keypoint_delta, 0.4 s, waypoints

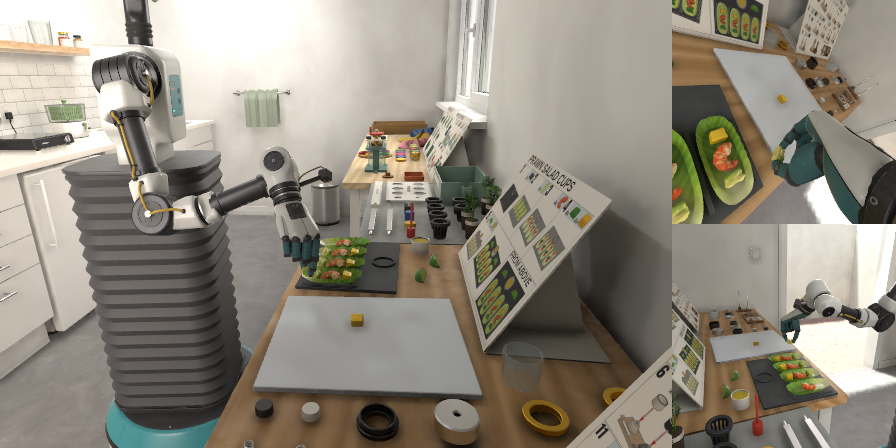R -68 369 817, 0 100 0, 43 0 -90, 9, tips 15 29 124, 15 63 125, 7 44 63, -10 42 56, -22 42 51. Base. Camera 434, -1 32 95, 100 2 0

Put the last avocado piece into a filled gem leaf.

R510500562496500485506501518t500510498i502489497m500500500r499500500l500500500 B500500500
